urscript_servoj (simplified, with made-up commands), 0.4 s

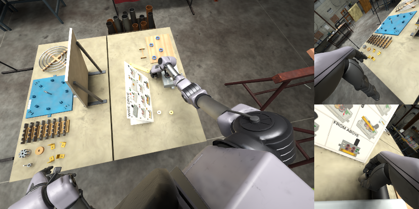R joints 35 18 47 46 -61 -60, 605 -373 34, 0 0 -100, 79 61 0, 22, tips 15 29 125, 22 66 125, 5 67 125, -11 40 66, -27 37 59. L joints -3 29 140 3 -109 49, 380 394 288, 0 0 -100, -78 -63 0, 96, tips 15 12 123, 26 -105 124, 5 -106 125, -16 -106 122, -40 -102 103. Torso joints 637. Base. Camera 199 -34 842, 24 -21 -95, -66 -75 0
right: servoj([0.6025, 0.3083, 0.8231, 0.8068, -1.0687, -1.0460])
right: rq_move(196)
right: set_thumb([0.015, 0.029, 0.125])
right: set_index([0.022, 0.066, 0.125])
right: set_middle([0.005, 0.067, 0.125])
right: set_ring([-0.011, 0.040, 0.066])
right: set_little([-0.027, 0.037, 0.059])
left: servoj([-0.0555, 0.5033, 2.4424, 0.0454, -1.9063, 0.8585])
left: rq_move(0)
left: set_thumb([0.015, 0.012, 0.123])
left: set_index([0.026, -0.105, 0.124])
left: set_middle([0.005, -0.106, 0.125])
left: set_ring([-0.016, -0.106, 0.122])
left: set_little([-0.040, -0.102, 0.103])
set_torso([0.637])
set_base([0.000, 0.000, 0.0000])

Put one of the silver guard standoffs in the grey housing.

right: rq_move(229)
right: set_thumb([0.015, 0.034, 0.124])
right: set_index([0.022, 0.061, 0.125])
right: set_middle([0.005, 0.058, 0.125])
right: set_ring([-0.012, 0.040, 0.065])
set_base([0.000, 0.000, 0.0001])
